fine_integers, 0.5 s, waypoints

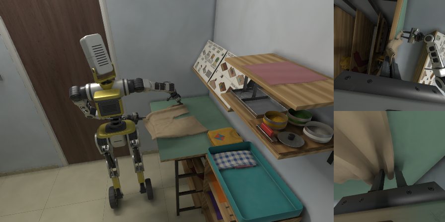R 403 -655 801, 7 -49 -87, 99 14 0, 28. L 263 -247 792, 19 -95 -24, -1 -25 97, 3. Base. Camera -1302 -157 1826, 83 -17 -53, -23 -97 -5
40345,-65467,80079,17759,20461,-4692,2788,26332,-24718,79183,18175,1275,1830,339,0,0,0

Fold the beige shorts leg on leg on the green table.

40512,-65488,80166,17749,20478,-4680,1801,26324,-24720,79192,18169,1274,1828,495,-1,-1,3
